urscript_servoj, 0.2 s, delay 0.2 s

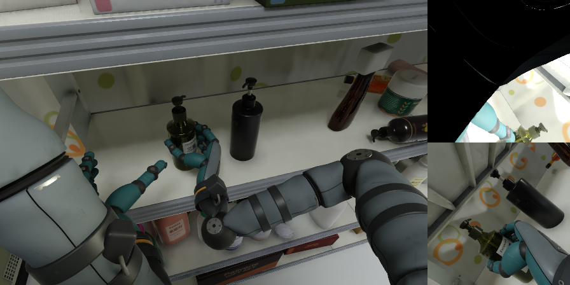R joints 69 32 -111 114 -35 -94 -161, 514 -48 86, 81 58 7, 58 -81 6, 50, tips 17 14 124, 21 79 125, 4 78 125, -12 78 121, -27 88 110. L joints 128 -11 -130 143 -122 116 76, 395 55 159, 92 -36 -13, -36 -93 0, 96, tips 15 12 123, 21 -106 124, 4 -106 125, -13 -107 122, -28 -104 102. Torso joints 718. Camera 133 -23 442, 68 -18 -71, -26 -97 0
servoj([1.2090, 0.5597, -1.9289, 1.9959, -0.6117, -1.6445, -2.8097]) # right
rq_move(123) # right
set_thumb([0.017, 0.014, 0.124]) # right
set_index([0.021, 0.079, 0.125]) # right
set_middle([0.004, 0.078, 0.125]) # right
set_ring([-0.012, 0.078, 0.121]) # right
set_little([-0.027, 0.088, 0.110]) # right
servoj([2.2255, -0.1962, -2.2752, 2.5007, -2.1212, 2.0168, 1.3209]) # left
rq_move(0) # left
set_thumb([0.015, 0.012, 0.123]) # left
set_index([0.021, -0.106, 0.124]) # left
set_middle([0.004, -0.106, 0.125]) # left
set_ring([-0.013, -0.107, 0.122]) # left
set_little([-0.028, -0.104, 0.102]) # left
set_torso([0.718])

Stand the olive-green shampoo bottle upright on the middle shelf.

servoj([1.2060, 0.5569, -1.9308, 1.9922, -0.6113, -1.6435, -2.8093]) # right
rq_move(116) # right
set_thumb([0.017, 0.012, 0.124]) # right
set_index([0.021, 0.081, 0.125]) # right
set_middle([0.004, 0.079, 0.126]) # right
set_ring([-0.012, 0.079, 0.121]) # right
set_little([-0.028, 0.088, 0.110]) # right
servoj([2.2266, -0.1946, -2.2751, 2.5008, -2.1217, 2.0157, 1.3196]) # left
